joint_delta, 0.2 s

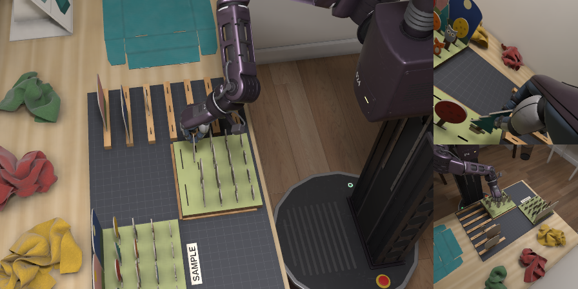R joints 105 19 -121 113 51 -72 114, 510 -12 137, 8 -1 -100, 99 -12 8, 0, tips 13 33 105, 14 44 105, 6 37 57, -9 34 51, -18 34 46. Torso joints 655. Base. Camera 571 720 1206, -9 -55 -83, -99 16 0

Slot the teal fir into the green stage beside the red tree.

R479489496496482495516501t500504499i501495498m500500501r500500500l500500500 T501 B500500500
